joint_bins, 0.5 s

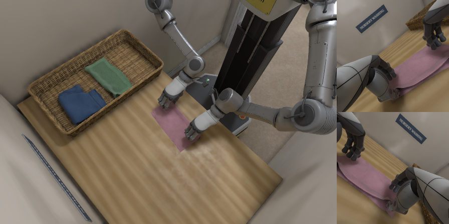R joints 41 18 -96 92 -12 -78 107, 514 46 30, 21 1 -98, 98 6 21, 35, tips 14 25 134, 25 76 135, 7 76 136, -11 77 132. L joints 49 52 -115 106 -21 -64 130, 514 220 30, 21 0 -98, -98 1 -21, 35, tips 14 -25 134, 24 -76 136, 6 -76 135, -12 -76 131. Torso joints 892. Base. Camera 917 476 1089, -31 -34 -89, -80 60 6

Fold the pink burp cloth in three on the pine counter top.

129 130 128 141 134 119 125 86 128 128 128 128 128 128 128 128 128 128 128 128 129 133 127 141 132 123 123 86 128 128 128 128 128 128 128 128 128 128 128 128 129 128 128 128
